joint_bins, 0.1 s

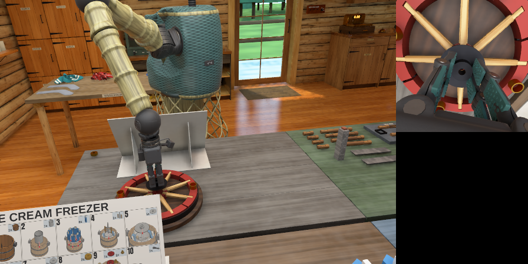R joints 133 45 -1 101 -55 -35 120, 654 -554 105, 0 1 -100, 95 -30 0, 30. Torso joints 746. Base. Camera 1482 -850 696, -78 46 -43, 53 85 -5

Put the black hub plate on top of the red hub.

127 128 128 128 128 129 128 60 128 128 128 128
